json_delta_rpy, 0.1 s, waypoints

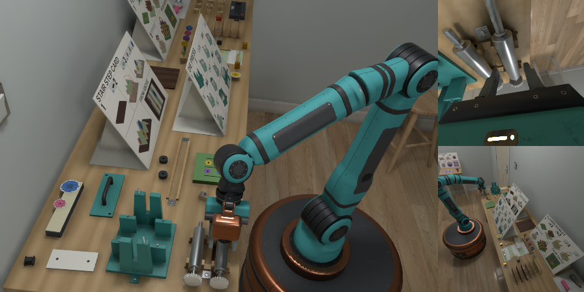R 517 153 857, 16 41 -90, -93 38 0, 51. Camera 801 752 1783, -28 -69 -66, -95 30 9

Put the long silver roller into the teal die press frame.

{"arm": {"position": {"x": 2.7, "y": 4.7, "z": -26.4}, "rotation": {"roll": -0.1, "pitch": -0.3, "yaw": -0.3}}}
